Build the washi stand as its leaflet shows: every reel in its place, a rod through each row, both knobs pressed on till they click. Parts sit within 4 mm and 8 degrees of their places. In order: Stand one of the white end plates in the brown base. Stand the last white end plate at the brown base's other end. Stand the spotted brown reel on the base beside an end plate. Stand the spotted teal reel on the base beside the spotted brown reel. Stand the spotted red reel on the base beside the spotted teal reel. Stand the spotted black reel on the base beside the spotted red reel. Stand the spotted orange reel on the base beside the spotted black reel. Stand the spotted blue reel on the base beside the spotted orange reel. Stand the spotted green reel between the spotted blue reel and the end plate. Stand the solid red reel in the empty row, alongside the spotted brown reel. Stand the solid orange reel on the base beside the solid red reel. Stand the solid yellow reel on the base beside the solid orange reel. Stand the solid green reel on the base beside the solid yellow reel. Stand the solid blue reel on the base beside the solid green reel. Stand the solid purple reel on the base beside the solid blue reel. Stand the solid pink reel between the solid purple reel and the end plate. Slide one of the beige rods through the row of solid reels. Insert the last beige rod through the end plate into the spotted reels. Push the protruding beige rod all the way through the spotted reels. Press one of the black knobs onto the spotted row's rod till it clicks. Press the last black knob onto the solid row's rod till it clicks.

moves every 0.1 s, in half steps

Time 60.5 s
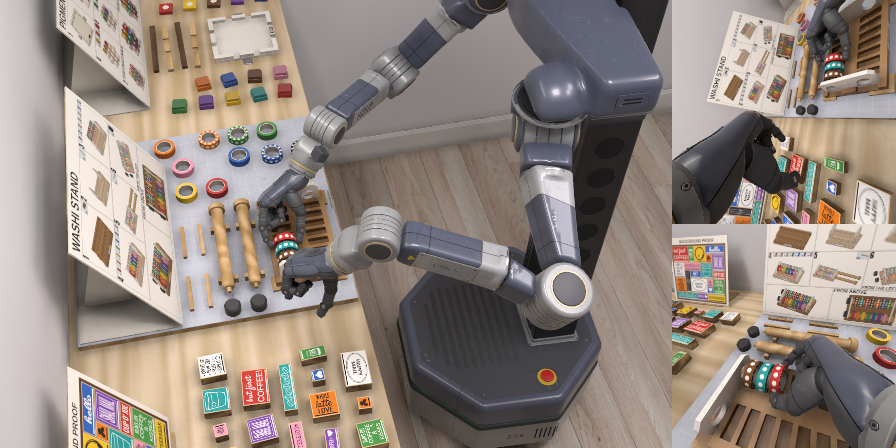C550 R466856540512578439402500481026t514518624i515572626m506545563r490543556l478542551e524837643 L480828483481594472583500445034t515487624i515420626m506456574r490460566l479461560e582801466

R502500504
hold
hold
Rt503517497
hold
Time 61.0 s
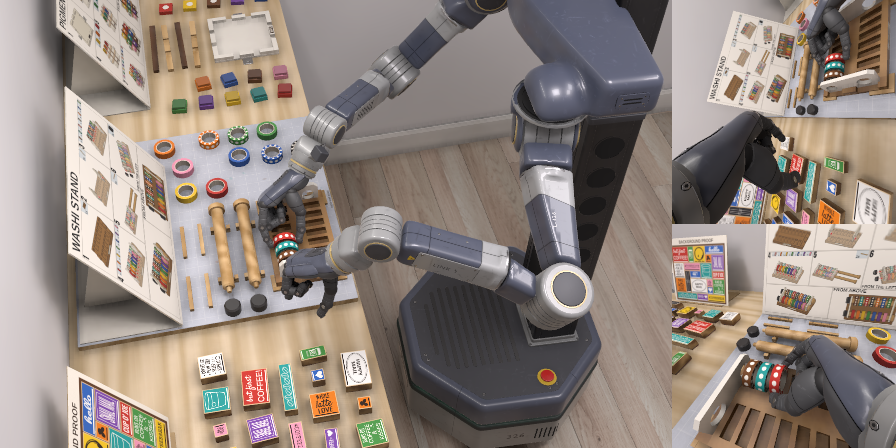C550 R466856540512578439402500481026t515518624i515572626m506545563r490543556l478542551e525837643 L480828483481594472583500445034t515487624i515420626m506456574r490460566l479461560e582801466

hold
Rt501509499i501492499
R502496501t499500500i500499500
R502494501t499498500i500501500
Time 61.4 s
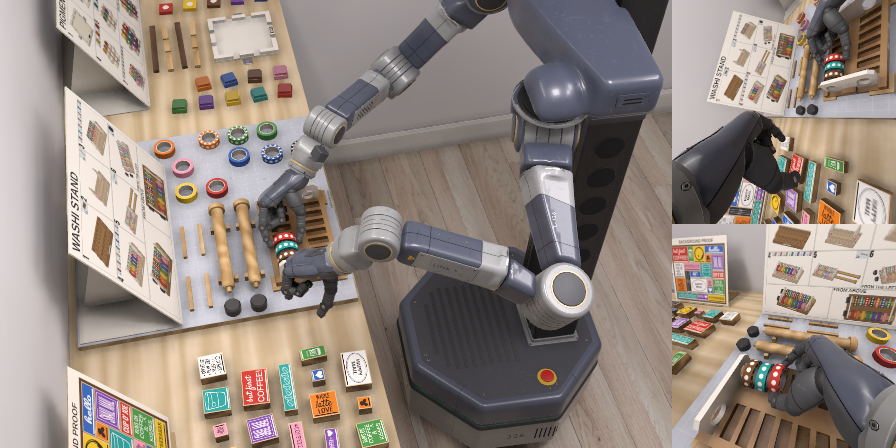C550 R466856540512578439402500481027t516517625i515573626m506545563r490543556l478542551e524837643 L480828483481594472583500445034t515487624i515420626m506456574r490460566l479461560e582801466

R503492503t499497500i500502500
R505480504t500497500i500504500
R503466508505498504500t500493500i500509500m500499503r500499502l500499501
R505450525521490516500i500510500m500499507r500497503l501498505e470474511
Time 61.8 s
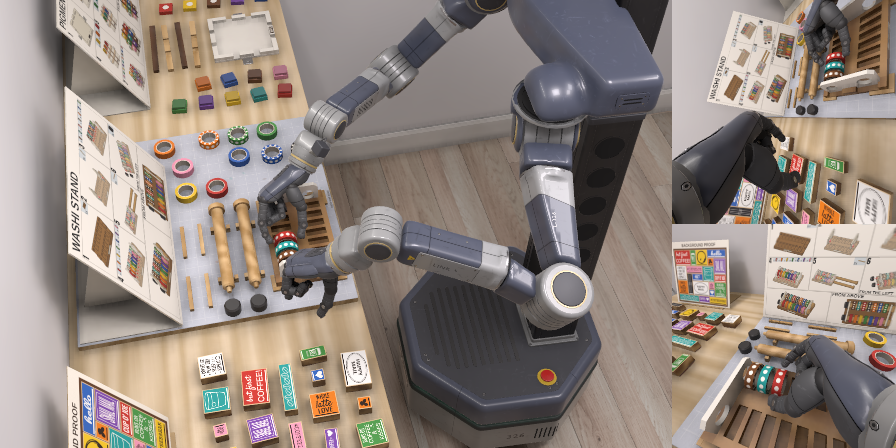C550 R466851541511579440402499481034t515512625i515578626m506545564r490543556l478542551e523836643 L480828483481594472583500445034t515487624i515420626m506456574r490460566l479461560e582801466

R508444546537482524500t500496500m500498507r500498506l500499503e457462519
R512450566546480529500m500500506r500499504l501498506e462464528
R516462580551478533500m500500505e473468535
R516478591552476535500r500500502e483474544
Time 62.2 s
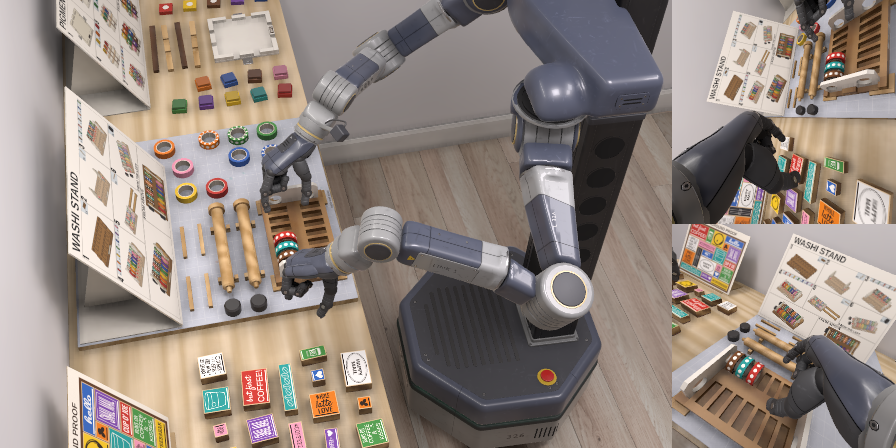C550 R468842555498595469408486464041t515508625i515585626m506543572r490541562l479539557e516829649 L479828483481594472583500445034t515487624i515420626m506456574r490460566l479461560e582801466

R517490597553476533500r500500502l500500502e492482552
R518498598552476532500r500500502e500484555
R518502598553476533500r500500502e506484561
R517504599553478533500r500500502e512484566
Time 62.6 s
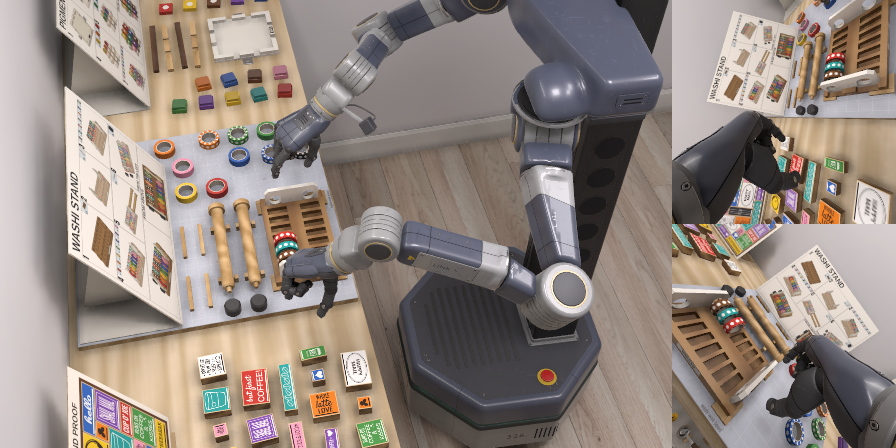C550 R470841578475597505420482442041t515508625i515585626m506543574r490540564l478539559e516826662 L480828483481594472583500445034t515487624i515420626m506456574r490460566l479461560e582801466

R518508598553478533500r500500502e518484571
R518522595553476533500e528484575
R518538589551476533500e535482575
R515554574548478531500e535482567
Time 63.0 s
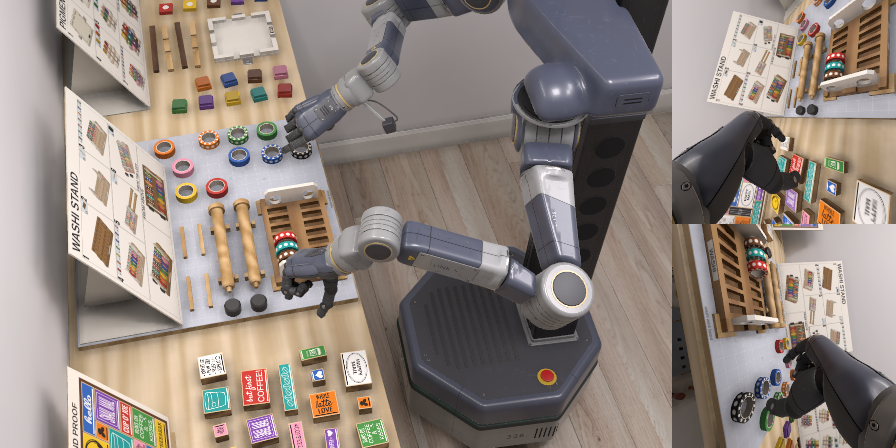C550 R473845599448578533436490424041t515508625i515585626m506543574r490540566l478539559e522822679 L480828483481594472583500445034t515487624i515420626m506456574r490460566l479461560e582802466

R513564559543482527500e527484548
R510556538530488518500e516490527
R506542518513494509500
R503522505506498502500
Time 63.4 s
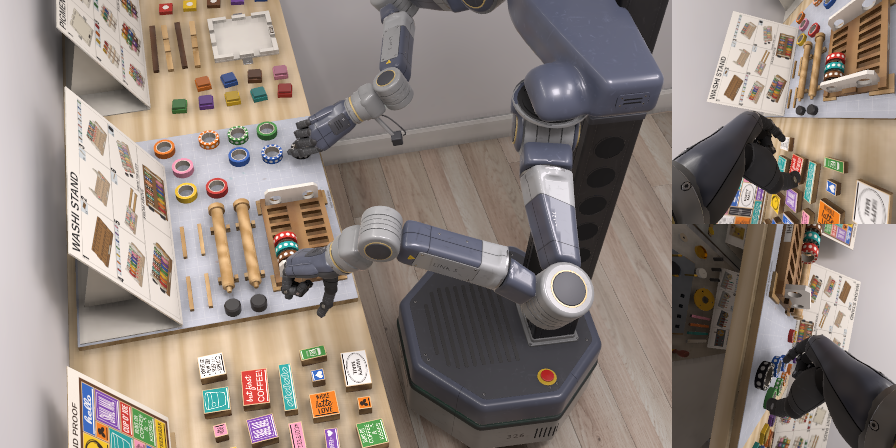C550 R474856608433560543445499417041t515508625i515585626m506543574r490540566l478539559e527820686 L480828483481594472583500445034t515487624i515420626m506456574r490460566l479461560e582802466

hold
hold
hold
hold
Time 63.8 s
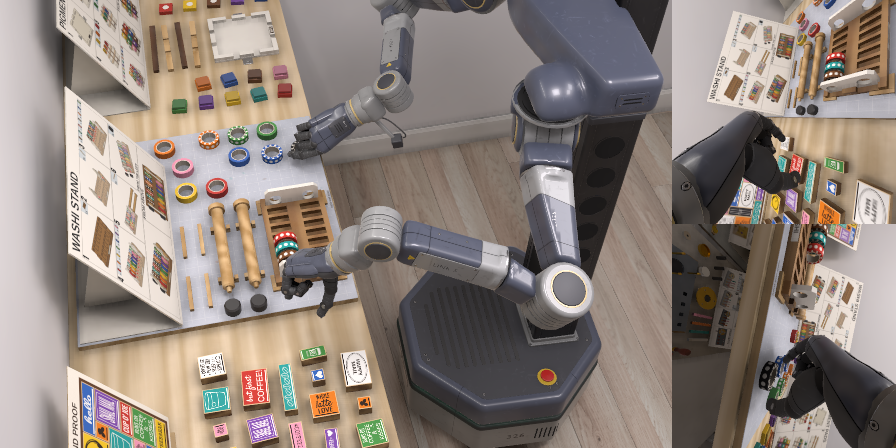C550 R474857608433560544445500417041t515508625i515585626m506543574r490540566l478539559e527820686 L480828483481594472583500445034t515487624i515420626m506456574r490460566l479461560e582802466

R500510503t500504500i500497500
R499520502
R499522502
R502518501t500503500i500497500
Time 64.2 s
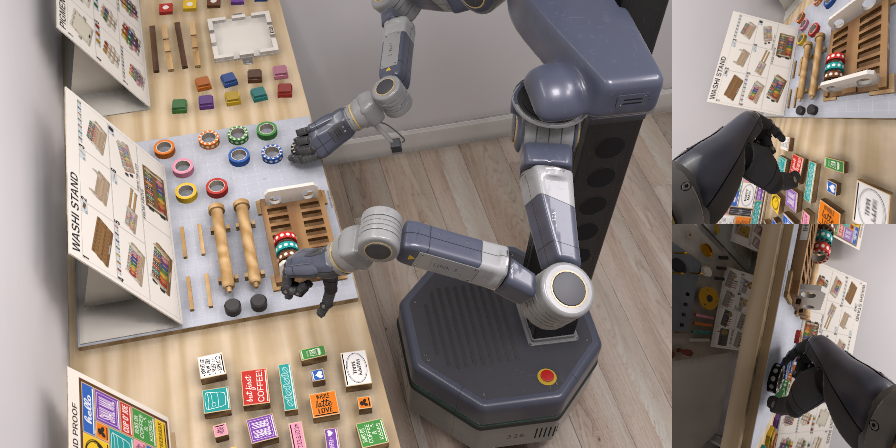C550 R474861609433560544445500417036t515512625i515582626m506543574r490540566l478539559e528821686 L479828483481594472583500445034t515487624i515420626m506456574r490460566l479461560e582802466

R502510501t500503500i500496500
R502504501t500503500
Rt500504500i500495500
R502496501i500495500
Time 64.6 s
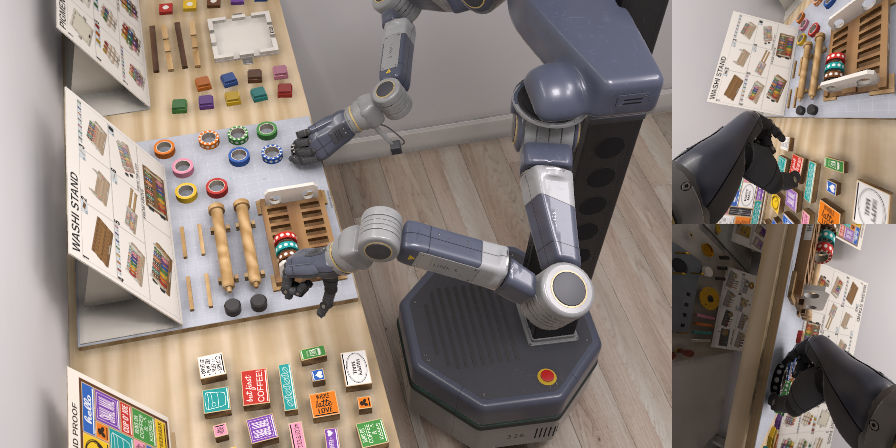C550 R474862608433560544445500417030t515516625i515578626m506543574r490540566l478539559e528822686 L480828483481594472583500445034t515487624i515420626m506456574r490460566l479461560e582802466

R501482498497502500500t500504500i500495500
R501462493493504496500t500504500i500493500
R497434473479510487500t500501499i500497499e480502477
R489412451466518478500t501507499i501492498m500500499r500500499e465510449
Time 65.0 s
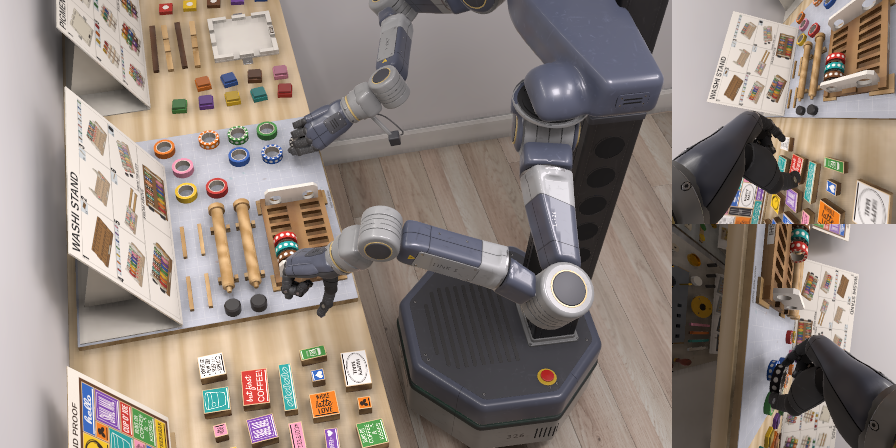C550 R473851604440569540440495420028t515516624i515574626m506543574r490540566l478539559e526822683 L480828483481594471583500445034t515487624i515420626m506456574r490460566l479461560e582802466

R486418427457524470500t501513498i501487497m500500497r500500497l501500497e453516420
R485440410452528467500t501517497i501484497e452516403
R483464401449528467500m500500497r500500497e460514402
R482482399448528468500t501517497i502484497m500500497r500500497l501500498e471510411
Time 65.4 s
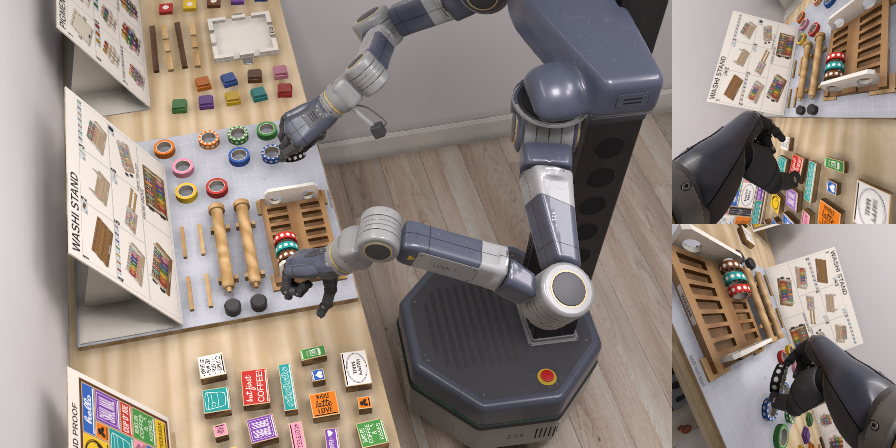C550 R470841582468593520422487438025t515518624i514573625m506544570r490540562l479539556e516825664 L479828483481594472583500445034t515487624i515420626m506456574r490460566l479461560e582801466

R482492399448530468500m500500497l501500498e479506418
R482496399448530468500t501516497m500500497r500500497l500500498e488504426
R480504404448528468500m500500497r500500497l500500498e497508436
R482516411448528468500e506514447
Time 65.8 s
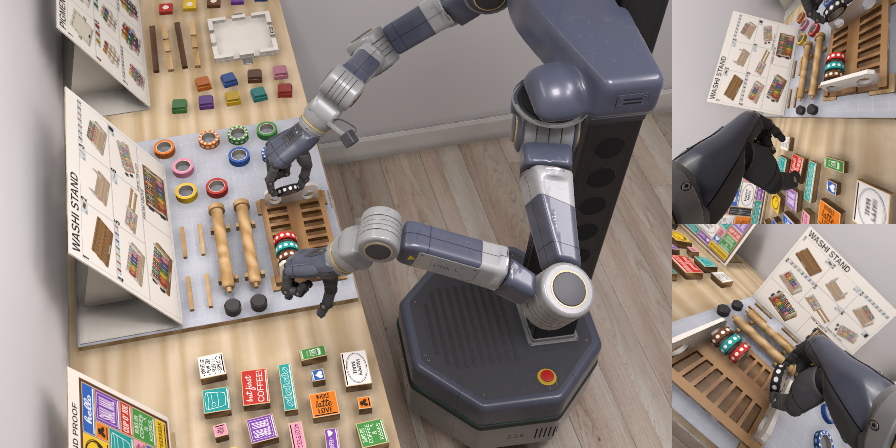C550 R467842559495599486408490462025t515518624i515573625m506544566r491540559l479539554e513826647 L480828483481594472583500445034t515487624i515420626m506456574r490460566l479461560e582801466

R485530423451528471500m500500497r500501498l500501498
R487540439457526473500
R490540462469518481500
R495534485482510493500m500501498r499501499l500501499
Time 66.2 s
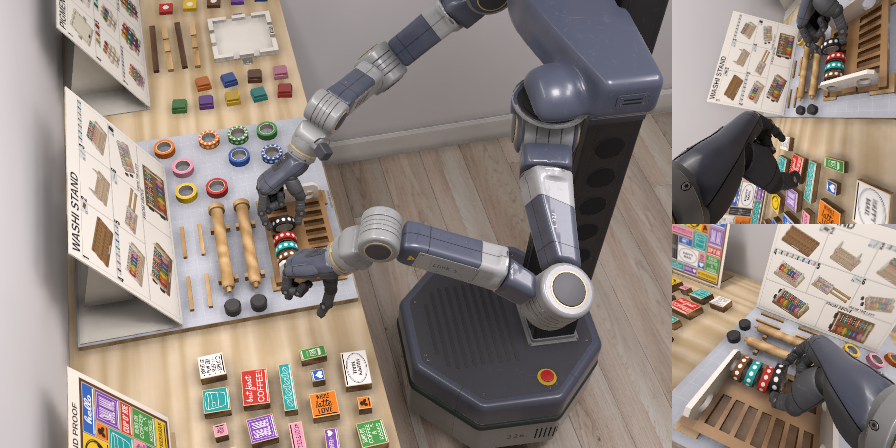C550 R466850545509591460402500479025t515518624i515573625m506544564r491541558l479540552e517831639 L480828483481594472583500445034t515487624i515420626m506456574r490460566l479461560e582801466

R497518497493504499500
hold
R500500503499500502500r500501499l500501499
hold
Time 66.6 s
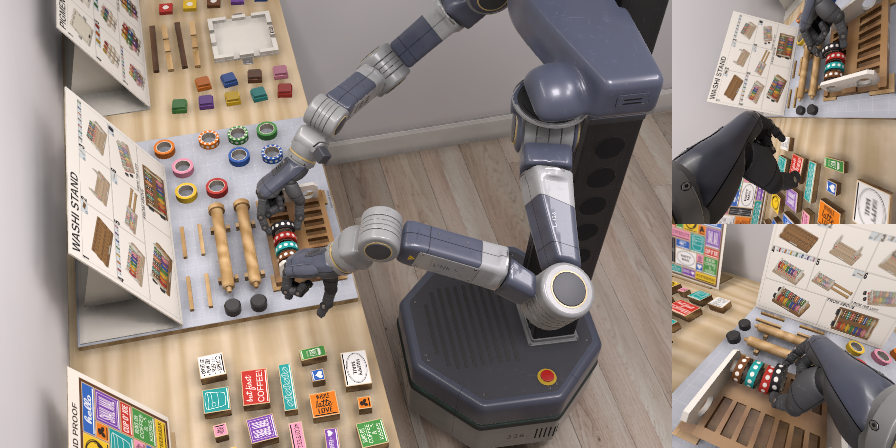C550 R466851545509590458402500480026t515518624i515573625m506545563r490542556l478542551e519832640 L480828483481594472583500445034t515487624i515420626m506456574r490460566l479461560e582801466

hold
R502498504
hold
hold
R499504504
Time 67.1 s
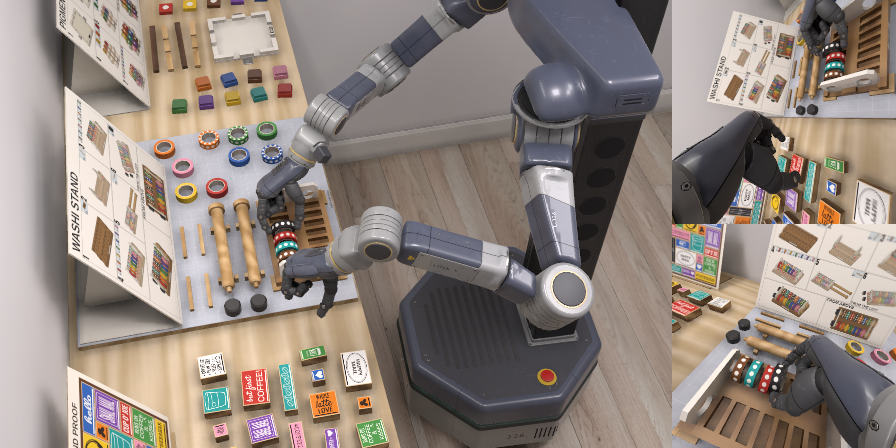C550 R465852545508590458402500480026t515518624i515573625m506545563r490542556l478542551e519833640 L480828483481594472583500445034t515487624i515420626m506456574r490460566l479461560e582801466

R498508506
R499508504498500499500
R502504501
R503502500
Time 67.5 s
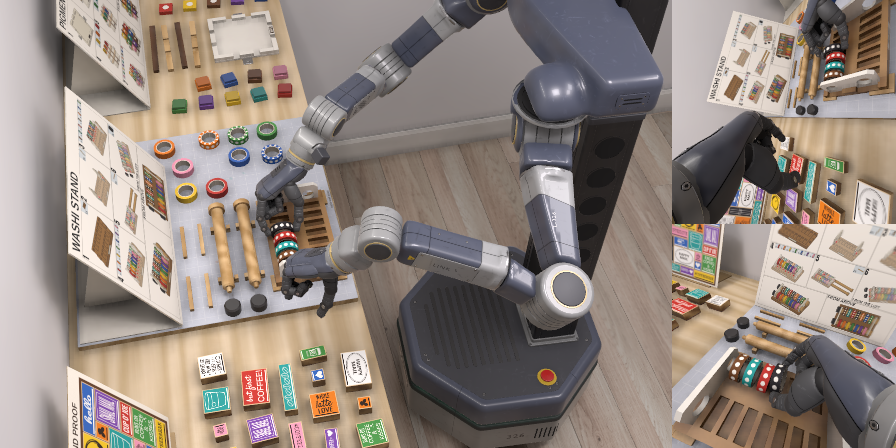C550 R465853546509590458402500480026t515518624i515573625m506545563r490542556l478542551e519833640 L479828483481594472583500445034t515487624i515420626m506456574r490460566l479461560e582801466

R503502497
R503502500497500500500
R502502504494500500500
R501506508490500499500
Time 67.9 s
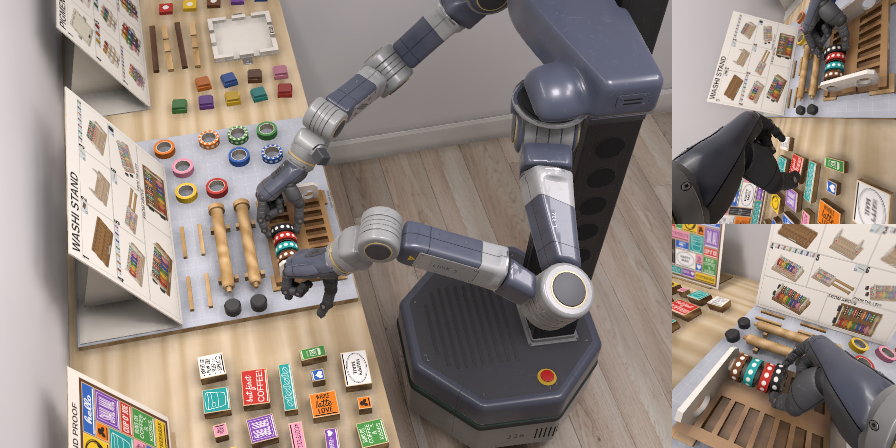C550 R465854545509589455402500480026t515518624i515573625m506545563r490542556l478542551e520834641 L480828483481594472583500445034t515487624i515420626m506456574r490460566l479461560e582801466

R501508508487500497500
R501506508487500497500
R500504506489500498500
hold
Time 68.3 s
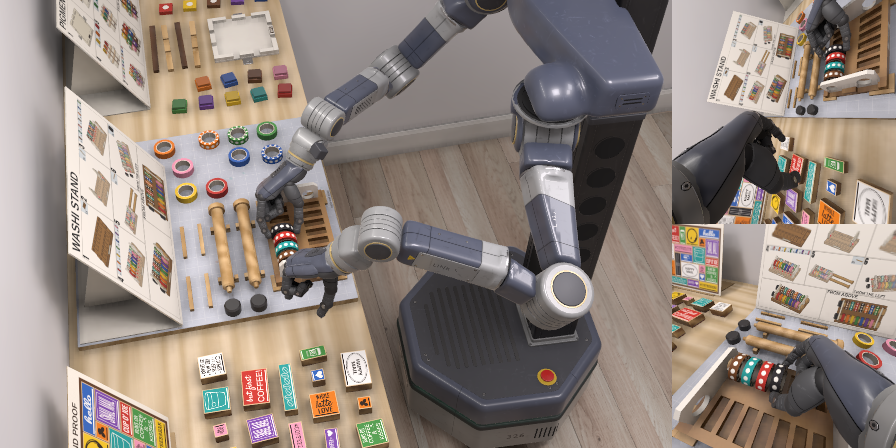C550 R465856546511584448402500480026t515518624i515573625m506545563r490542556l478542551e524837643 L480828483481594472583500445034t515487624i515420626m506456574r490460566l479461560e582801466

R502500504
hold
Rt500516497r500501500
hold
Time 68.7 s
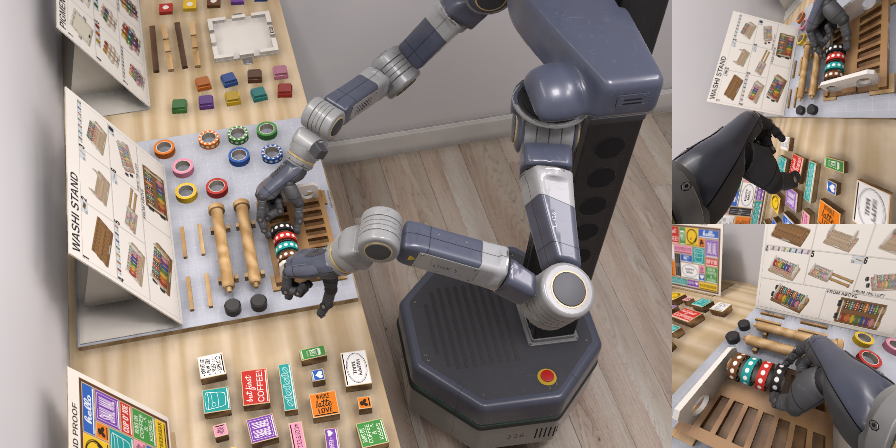C550 R465856546511584448402500480026t515518624i515573625m506545563r490543556l478542551e524837643 L480828483481594472583500445034t515487624i515420626m506456574r490460566l479461560e582801466

hold
Rt500508499i501492499
R502496501t501500500i500499500r500499500
Rt501498500i500501500
R503492503t500497500i500503500
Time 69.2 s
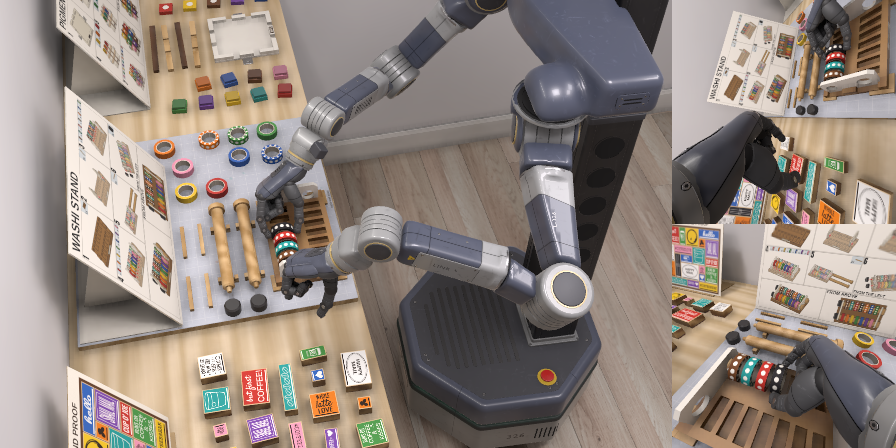C550 R465855546511584448402500480028t515516624i515574626m506545563r490542556l478542551e524837643 L480828483481594472583500445034t515487624i515420626m506456574r490460566l479461560e582801466

R502478504502498501500t500497500i500504500
R498464509505496507500t500493500i500509500m500499503r500499502l500499501
R489452525519490521500i500508500m500499506l501497503e470474511
R478444544535486536500r500499506l500499504
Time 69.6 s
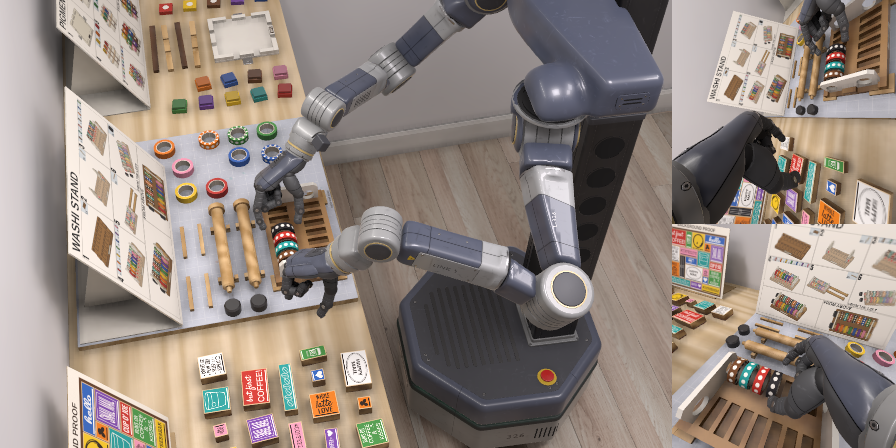C550 R464849549506588454403494476038t515510624i515583626m506544565r490541558l478541552e521834644 L480828483481594472583500445034t515487624i515420626m506456574r490460566l479461560e582801466

R466450563544484546500m500500506r500499504l500499503
R459464581548484552500m500500506l500501504
R450480594550484552500r500500502l501499505e491482553
R443494602552484547500m500500503e497482561
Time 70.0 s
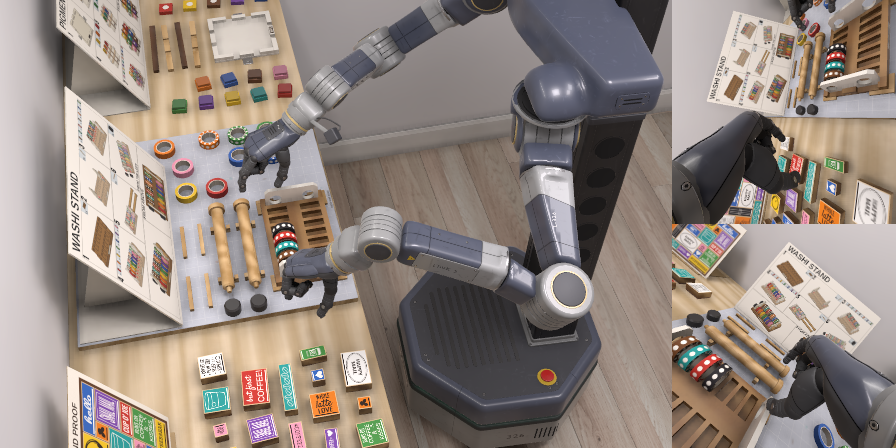C550 R453841567474596487414471458040t515509624i515584626m506543573r490540562l478540557e516829653 L480828483481594472583500445034t515487624i515420626m506456574r490460566l479461560e582801466

R439500606552482540500r500500502e502482565
R441502608552478535500r500500502e503476569
R439504606549472526500e503466576
R439508606547466519500r500500502e503454579
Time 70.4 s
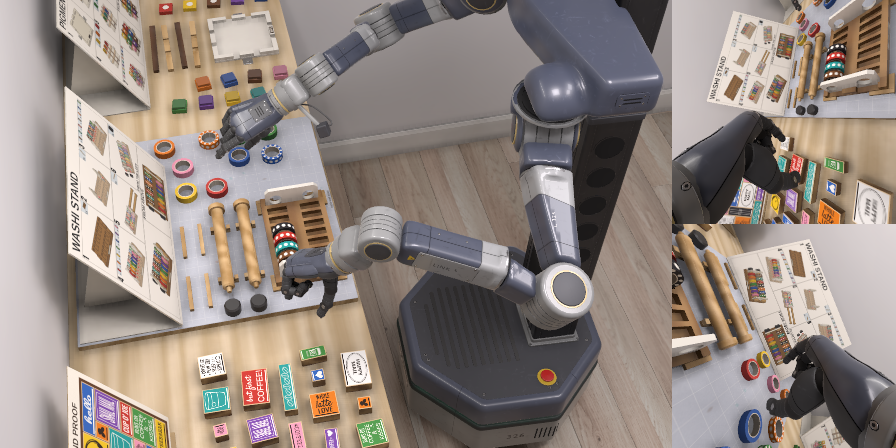C550 R438841591449584516432471432040t515509624i515584626m506543574r490540565l479539559e517824669 L480828483481594472583500445034t515487624i515420626m506456574r490460566l479461560e582802466

R442518603547462517500e504446578
R449532596544460517500e508446570
R459552581541462520500e512460553
R469562563535468520500
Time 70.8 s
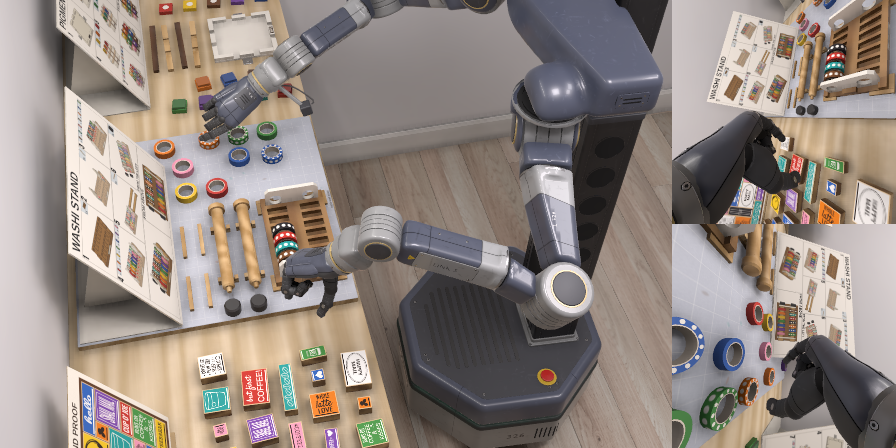C550 R426848612432569525458491410040t515509624i515584626m506543574r490540566l479539559e519813684 L479828483481594472583500445034t515487624i515420626m506456574r490460566l479461560e582801466

R484554537524478515500
R494538516512490508500
R499520504505496504500
R502506501
